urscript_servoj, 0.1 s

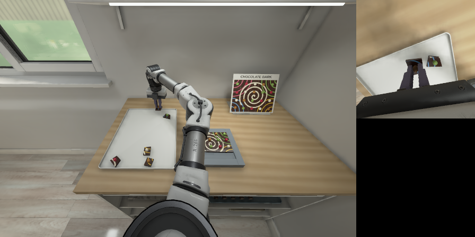R joints 27 97 -88 59 -85 95 -132, 898 26 74, 1 0 -100, -28 -96 0, 13. Torso joints 596. Base. Head -8 42. Camera 253 -12 534, 74 -10 -67, -14 -99 0
servoj([0.4774, 1.6962, -1.5407, 1.0258, -1.4817, 1.6541, -2.3001])
rq_move(224)
set_torso([0.596])
set_base([0.000, 0.000, 0.0000])
set_head([-0.1416, 0.7329])

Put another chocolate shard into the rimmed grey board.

servoj([0.6457, 1.7178, -1.5065, 1.2890, -1.4468, 1.6689, -2.2065])
rq_move(236)
